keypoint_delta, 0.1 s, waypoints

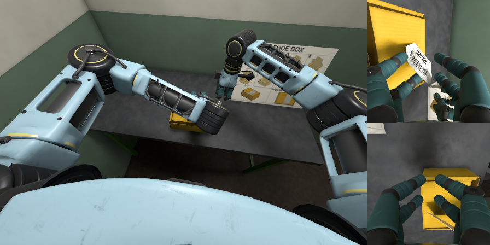R 174 427 393, 0 100 0, -14 0 -99, 13, tips 18 -12 132, 19 17 131, -19 17 131, -19 -17 131. L 45 406 331, -11 65 75, 10 -74 66, 37, tips 18 15 131, 19 -38 131, -19 -17 131, -19 17 131. Base. Camera 586, 0 87 50, 100 0 0

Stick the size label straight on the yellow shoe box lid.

R499500500500500494501500507t500504499i500496500m500496500r500504500 L516505498501498501502493509t500497500m500504500r500496500 B500500500
